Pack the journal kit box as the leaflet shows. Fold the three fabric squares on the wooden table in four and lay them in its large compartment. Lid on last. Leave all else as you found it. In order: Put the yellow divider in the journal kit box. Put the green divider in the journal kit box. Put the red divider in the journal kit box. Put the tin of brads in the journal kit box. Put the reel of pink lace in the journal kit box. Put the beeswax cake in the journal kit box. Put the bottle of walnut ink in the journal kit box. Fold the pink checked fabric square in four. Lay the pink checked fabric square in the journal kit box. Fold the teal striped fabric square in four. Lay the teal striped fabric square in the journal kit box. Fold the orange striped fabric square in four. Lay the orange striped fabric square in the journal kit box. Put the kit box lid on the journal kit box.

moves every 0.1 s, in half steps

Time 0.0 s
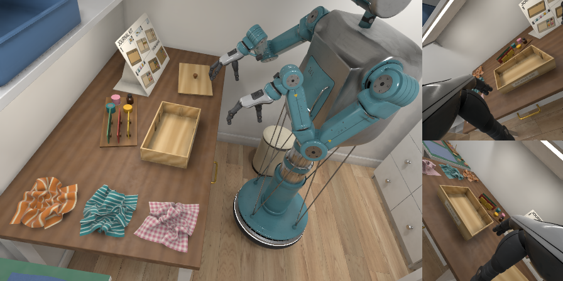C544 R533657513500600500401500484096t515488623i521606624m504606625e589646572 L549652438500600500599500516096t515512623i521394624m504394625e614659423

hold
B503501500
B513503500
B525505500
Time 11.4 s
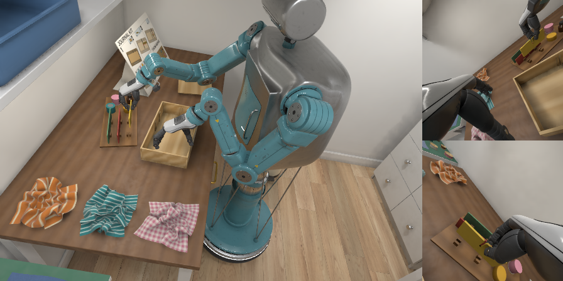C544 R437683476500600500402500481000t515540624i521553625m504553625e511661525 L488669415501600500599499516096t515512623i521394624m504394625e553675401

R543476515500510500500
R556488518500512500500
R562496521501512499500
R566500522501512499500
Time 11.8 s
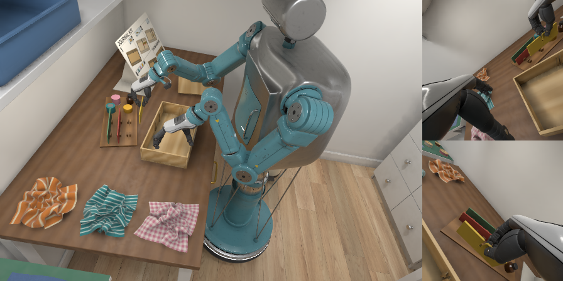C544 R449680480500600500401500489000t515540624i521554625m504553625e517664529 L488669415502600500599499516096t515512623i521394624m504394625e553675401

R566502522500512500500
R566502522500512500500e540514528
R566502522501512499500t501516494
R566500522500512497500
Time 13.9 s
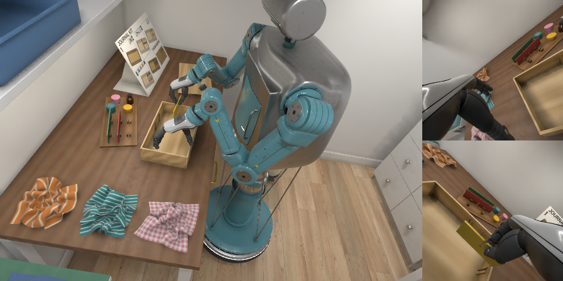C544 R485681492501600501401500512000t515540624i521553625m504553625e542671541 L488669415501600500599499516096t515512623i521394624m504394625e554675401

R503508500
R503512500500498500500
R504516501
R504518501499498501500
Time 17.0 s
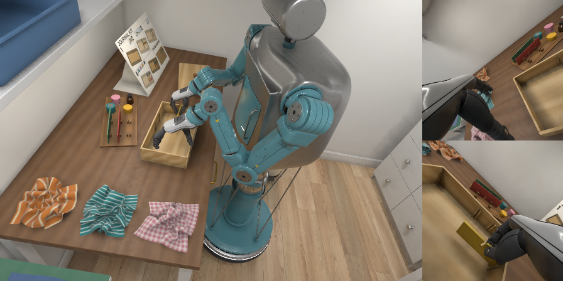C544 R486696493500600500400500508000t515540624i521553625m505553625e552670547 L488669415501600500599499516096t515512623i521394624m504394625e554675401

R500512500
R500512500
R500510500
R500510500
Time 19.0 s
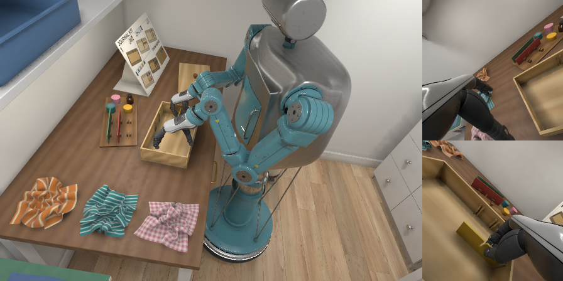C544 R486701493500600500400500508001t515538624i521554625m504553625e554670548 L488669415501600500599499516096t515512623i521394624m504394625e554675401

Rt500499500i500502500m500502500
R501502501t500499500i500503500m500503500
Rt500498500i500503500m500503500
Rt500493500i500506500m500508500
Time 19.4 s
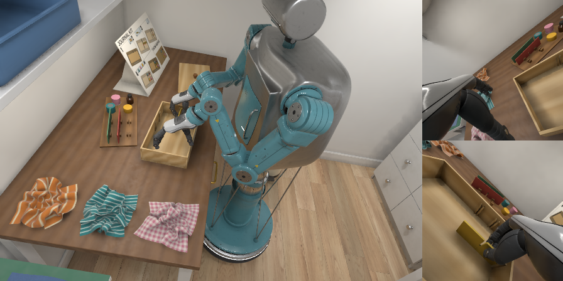C544 R486701493500600500400500508006t515536624i521557625m504557625e554670548 L488669415501600500599499516096t515512623i521394624m504394625e554675401

R500500500t500494500i500506500
hold
hold
hold
hold
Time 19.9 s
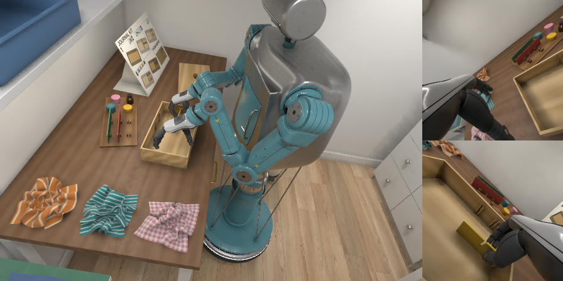C544 R486701493500600500400500508017t515531624i521563625m504563625e554670548 L488669415501600500599499516096t515512623i521394624m504394625e554675401

R500492500i500501500
R500482500
R500468500
R497454497
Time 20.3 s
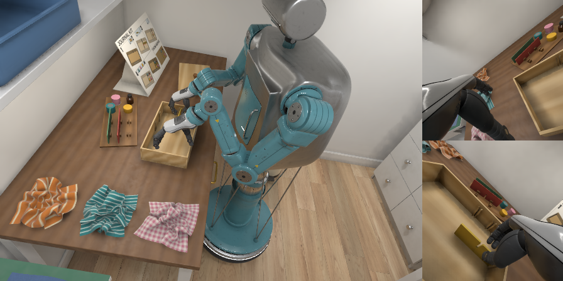C544 R486696493500600500400500508018t515531624i521563625m504563625e553670548 L488669415501600500599499516096t515512623i521394624m504394625e554675401

R486446495500498500500
R470448492500496500500
R448466486499494499500
R428484481500490500500e432494476
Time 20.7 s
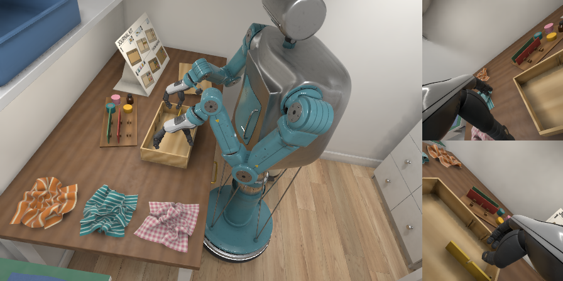C544 R478687491500600500400500505018t515531624i521564625m504563625e543671544 L488669415501600500599499516096t515512623i521394624m504394625e554675401

R415494477500490500500e432490476
R411496476500490500500
R413498477500488500500
R414498476499488501500
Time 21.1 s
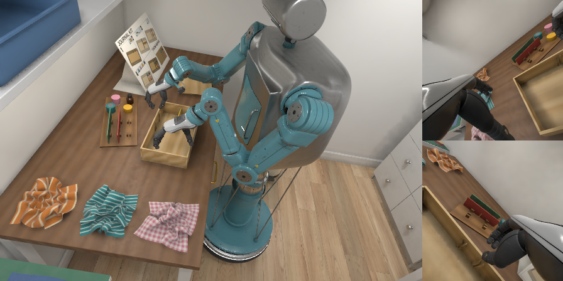C544 R460686486501600500400501496018t515531624i521564625m504563625e529668538 L488669415501600500599499516096t515512623i521394624m504394625e554675401

R411498476499490501500
R411498476499490501500
R411500476499488501500
R414500476500488503500
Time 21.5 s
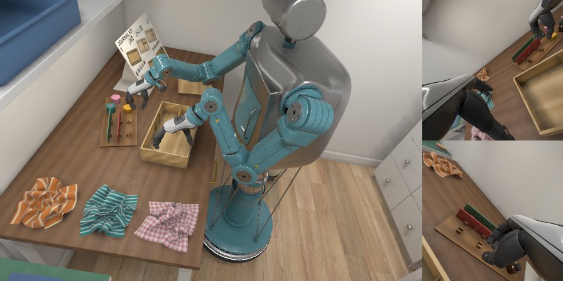C544 R441686481501600500401501488018t515531624i521564625m504563625e517664531 L488669415501600500599499516096t515512623i521394624m504394625e554675401

R414498476501488501500
R413500477500490500500
R417510476499492501500
R425520478500492503500
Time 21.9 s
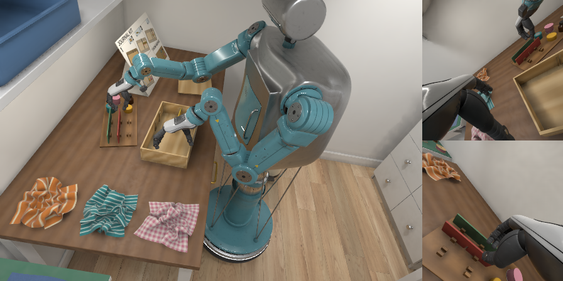C544 R423687476501600500402501481018t515531624i521564625m504563625e505656522 L488669415501600500599499516096t515512623i521394624m504394625e554675401

R440526483
R455530487
R471526490
R483518495
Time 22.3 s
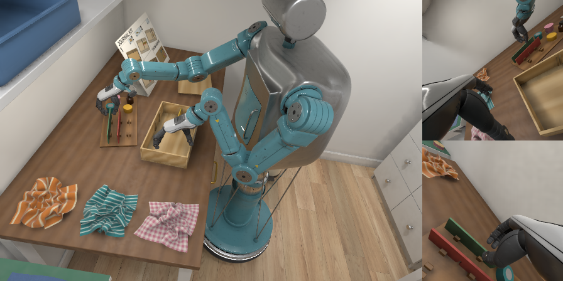C544 R414692473501600500402501480018t515531624i521564625m504563625e500651514 L488669415501600500599499516096t515512623i521394624m504394625e554675401

R491508498499500501500
hold
R500500500
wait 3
R500502500
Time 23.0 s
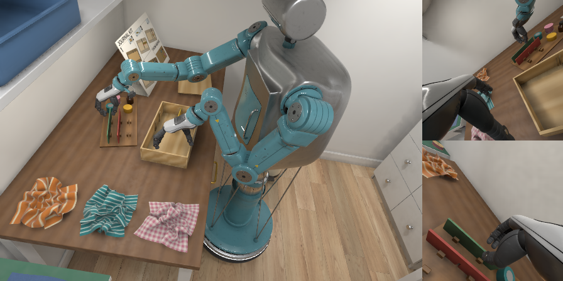C544 R413693473500600500402500480018t515531624i521564625m504563625e500651514 L488669415501600500599499516096t515512623i521394624m504394625e554675401

hold
R500504500
R500508500
R500510500
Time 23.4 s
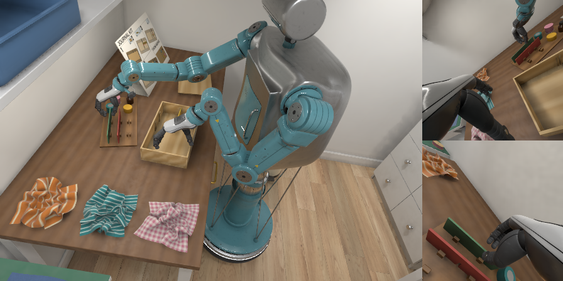C544 R413694473500600500402500480018t515531624i521564625m504563625e500651513 L488669415501600500599499516096t515512623i521394624m504394625e554675401

R500510500
R500512500
R500512500
R500512500
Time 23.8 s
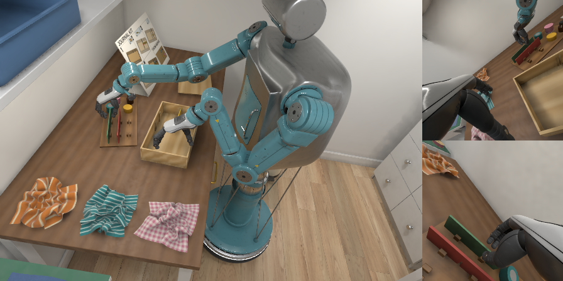C544 R413696473500600500402500480018t515531624i521564625m504563625e500652513 L488669415501600500599499516096t515512623i521394624m504394625e554675401

R500512500
R500512500
R500512500
R500510500501502501500
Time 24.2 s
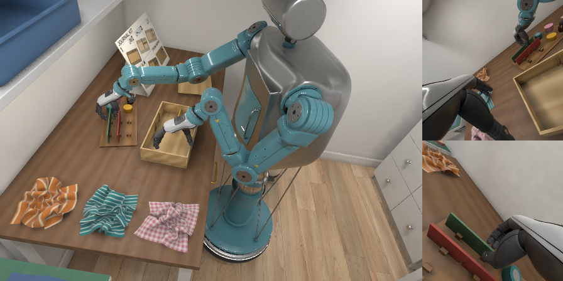C544 R413699473500600500402500480018t515531624i521564625m504563625e501652513 L488669415501600500599499516096t515512623i521394624m504394625e554675401

R500508500
R500506500500500500500
R499506501
hold
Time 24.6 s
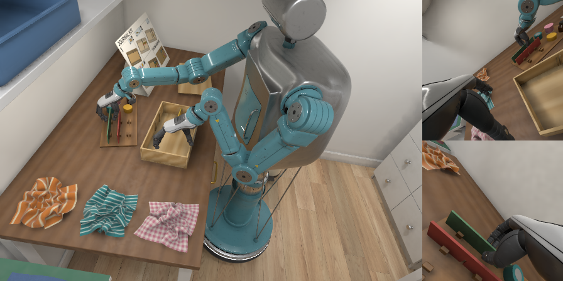C544 R413700473500600500402500480018t515531624i521564625m504563625e501652512 L488669415501600500599499516096t515512623i521394624m504394625e554675401

hold
Ri500501500
Rt500505500i500496500m500495500
hold
Rm500495500
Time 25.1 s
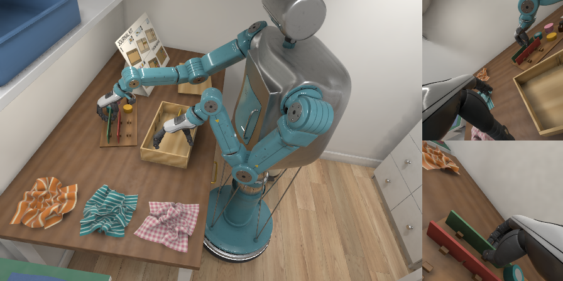C544 R413700473500600500402500480010t515535624i521560625m504559625e501652512 L488669415501600500599499516096t515512623i521394624m504394625e554675401

Rt500504500i500496500m500495500
Rt500504500i500496500m500495500
Rt500504500i500496500m500495500
Rt500504500i500496500m500495500
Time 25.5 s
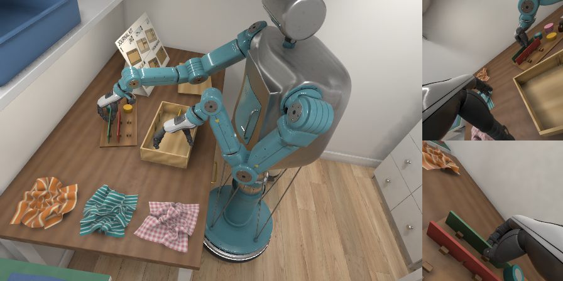C544 R413700473500600500402500480003t515538625i521556625m504554626e501652512 L488669415501600500599499516096t515512623i521394624m504394625e554675401

Rt500499500i500496500m500500499
Ri500495500
Rt500506498i500498499m500497498
Rt501515495i499495497m500494498
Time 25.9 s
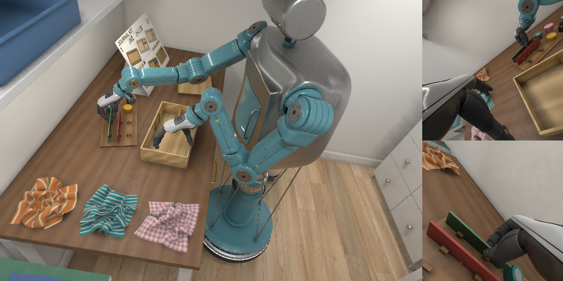C544 R413700473500600500402500480001t515537625i521553625m504554625e501652512 L488669415501600500599499516096t515512623i521394624m504394625e554675401

Rt502521493i499492496m500492498
Rt502520493i499490496m500492497
hold
Rm501491496
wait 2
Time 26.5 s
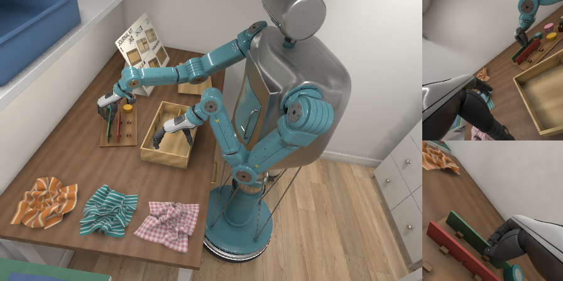C544 R413700473500600500402500480000t515540624i521554625m504554626e501652512 L488669415501600500599499516096t515512623i521394624m504394625e554675401

R500494500
R500486500
R500472500
R500458500
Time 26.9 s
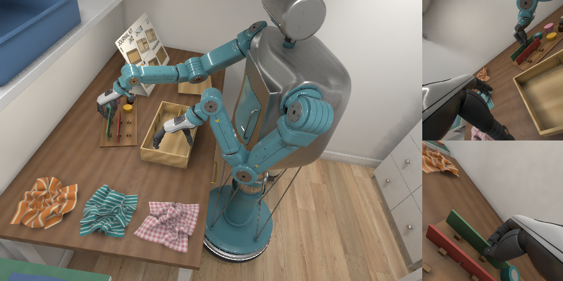C544 R413696473500600500402500480000t515540624i521554625m504553626e501652513 L488669415502600500599499516096t515512623i521394624m504394625e554675401

R501442501
R503432500
R511438499500496500500
R520450499500490500500
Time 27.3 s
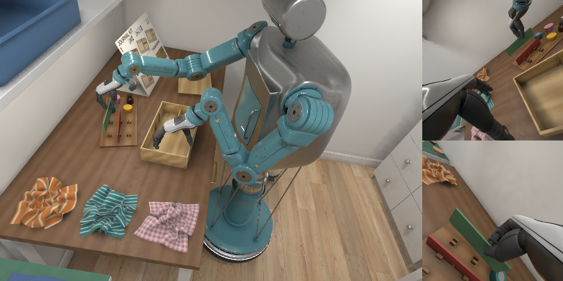C544 R415683473499600500402500478000t516540624i521554625m505553626e499650515 L488669415501600500599499516096t515512623i521394624m504394625e554675401

R534470501501480499500
R547486499501472499500e515512540
R554498500499470499500
R557500500499468499500
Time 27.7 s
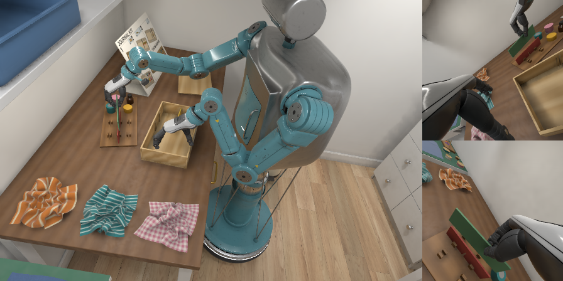C544 R425680473500600500409500460000t516540624i521554625m505553626e502653522 L488669415502600500599499516096t515512623i521394624m504394625e554675401

R557500500499468499500
R557500500500468500500
R557502500501468499500
R555502501500470497500t500518493m500491495
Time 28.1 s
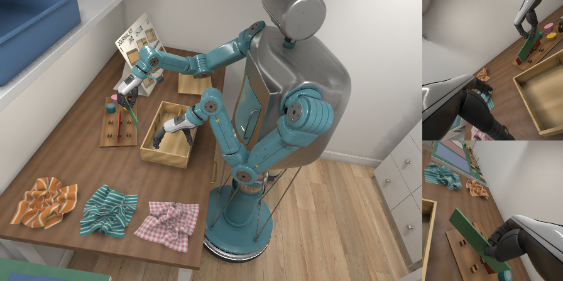C544 R437680473499600501421500439000t516540624i521554625m504553626e507656530 L488669415501600500599499516096t515512623i521394624m504394625e553675401

R555502501499470499500
R557500500499468499500
R557500500500468497500
R557500500501468499500
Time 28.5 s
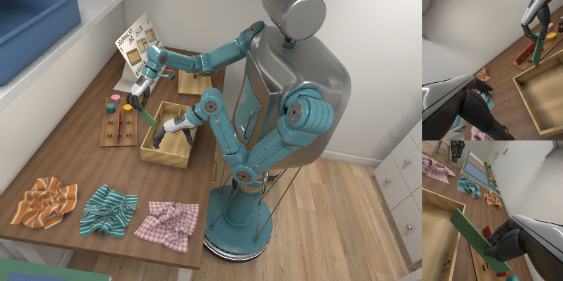C544 R449680473500600500437500423000t516540624i521554625m504552625e512657537 L488669415501600500599499516096t515512623i521394624m504394625e553675401

R555500499500468500500
R555500499499470499500
R555500501499470499500
R555500501501468499500
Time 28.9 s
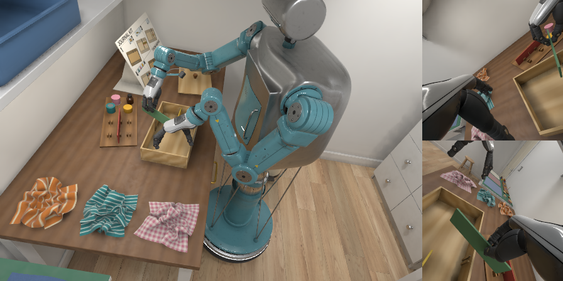C544 R461680473499600500456500410000t516540624i521554625m504552625e516658542 L488669415502600500599499516096t515512623i521394624m504394625e554675401

R557502500501468499500
R557500500499470499500
R554500500499470499500
R551502500500472497500
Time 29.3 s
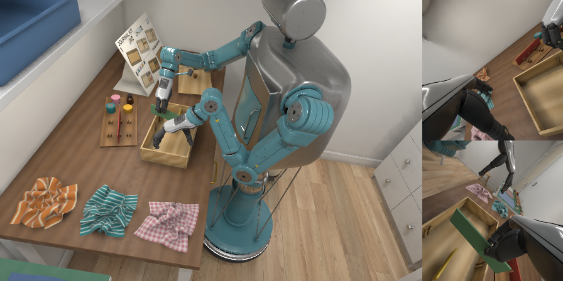C544 R473680473500600500478500403000t516540624i521554625m504552625e519657547 L488669415501600500599499516096t515512623i521394624m504394625e553675401

R540506501501478499500
R527510500500484500500
R514514499
R504514498
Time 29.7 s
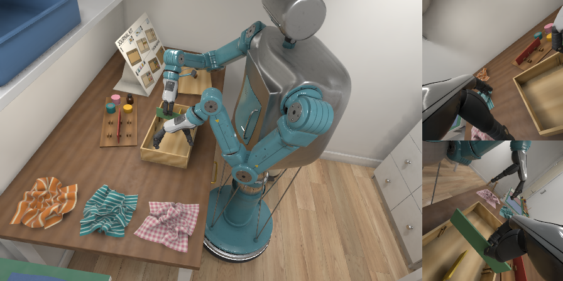C544 R478683473500600500487500401000t516540624i521554625m504552625e521658549 L488669415501600500599499516096t515512623i521394624m504394625e553675401

Rt500517493i500489495
hold
R500500500
hold
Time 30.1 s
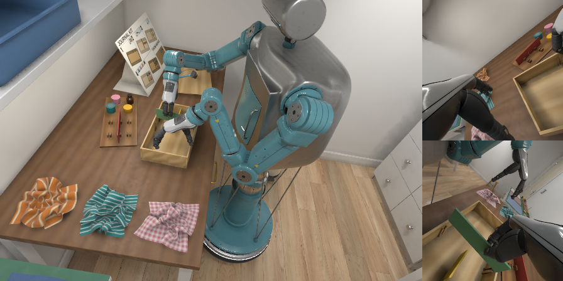C544 R478683473500600500487500401000t516540624i522554625m504552625e521658549 L488669415501600500599499516096t515512623i521394624m504394625e553675401

hold
R500500500500498500500
R500500500500496500500
R499502499499494499500
R497502500497492500500
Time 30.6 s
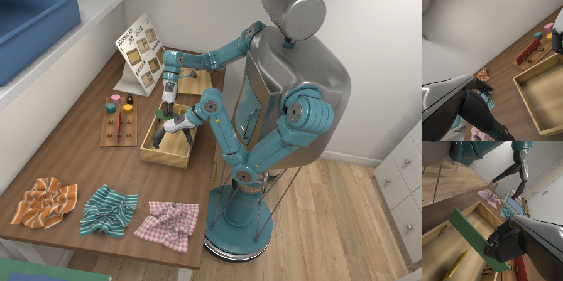C544 R478683473500600499489499401000t516540624i522554625m504552625e521658548 L488669415501600500599499516096t515512623i521394624m504394625e553675401

R497502500497490500500
R499500499497490500500
R499502499497490500500
R499504499497492500500
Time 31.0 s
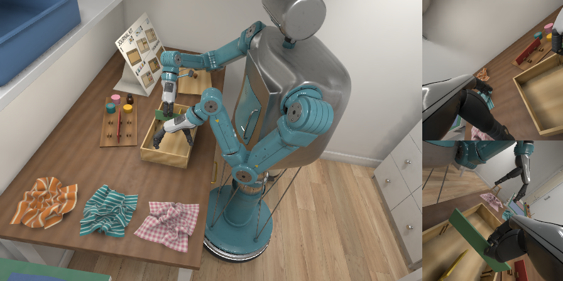C544 R477684473500600497497497400000t516540624i522554625m504552625e520657548 L488669415501600500599499516096t515512623i521394624m504394625e553675401

R500506500497494500500t499517494m501490495
R500508500
R500510500
R500510500
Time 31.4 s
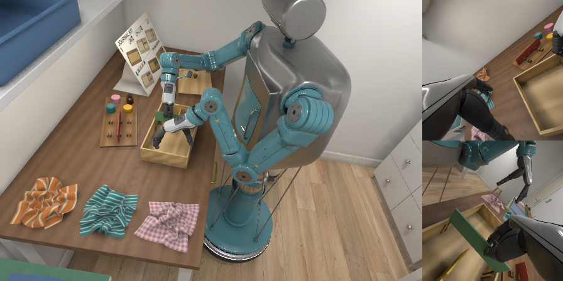C544 R477685473500600496499496400000t515539625i522553625m504552625e521658548 L488669415501600500599499516096t515512623i521394624m504394625e553675401

R500510500
R500512500
R501510499
R503508500
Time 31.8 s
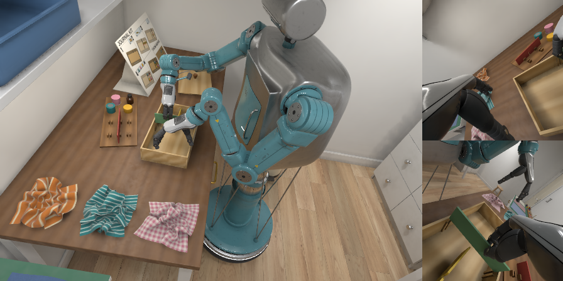C544 R477687472500600496499496400000t515539625i522553625m504552625e521658548 L488669415502600500599499516096t515512623i521394624m504394625e553675401

L500500500
hold
Rt500518493i498491496m501491494
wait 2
R499500499
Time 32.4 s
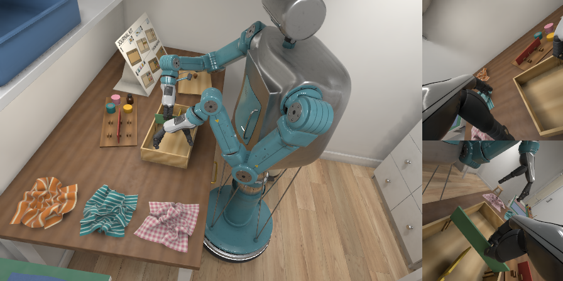C544 R477688473500600496499496400000t515539625i520553625m504552625e522658548 L488669415501600500599499516096t515512623i521394624m504394625e553675401

hold
R499498499501500501500
R499498499
R499498499502500504500
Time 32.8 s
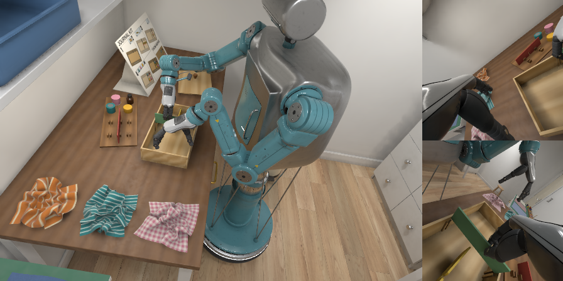C544 R477688472500600497499497400000t515539625i520554625m504551625e521658548 L488669415501600500599499516096t515512623i521394624m504394625e553675401

R500498500502500507500
R500500500502500507500
R501502499502502507500
R501502499
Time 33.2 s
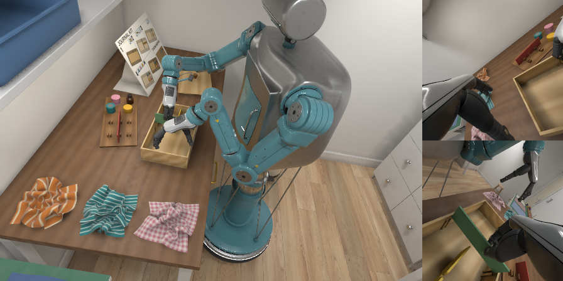C544 R477688472495600498499498400000t515539625i520554625m504552625e522659548 L488669415501600500599499516096t515512623i521394624m504394625e553675401

R503500500502500507500
R503500500502500507500
R501500499503500506500
R501500499502500504500
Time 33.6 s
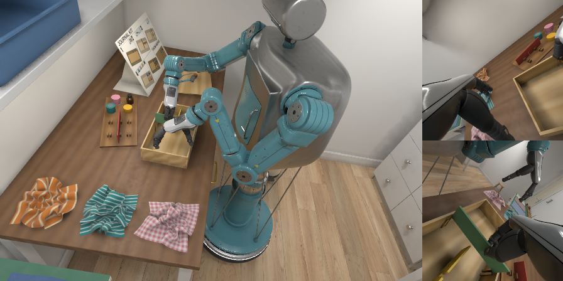C544 R478688472491600500499500400000t515539625i520554625m504552625e523659549 L488669415501600500599499516096t515512623i521394624m504394625e553675401

hold
hold
hold
R500502500501500501500
hold
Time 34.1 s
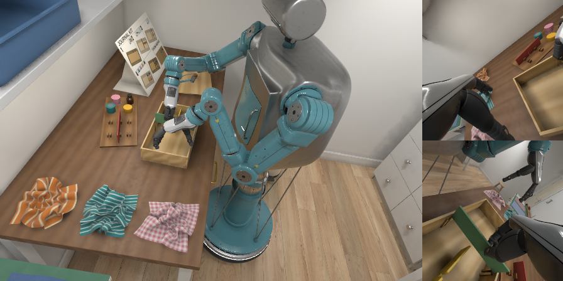C544 R478688472490600500499500400000t515539625i520554625m504552625e523659549 L488669415501600500599499516096t515512623i521394624m504394625e553675401

hold
Rt499517493m501490494
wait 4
R500500500500498500500
hold
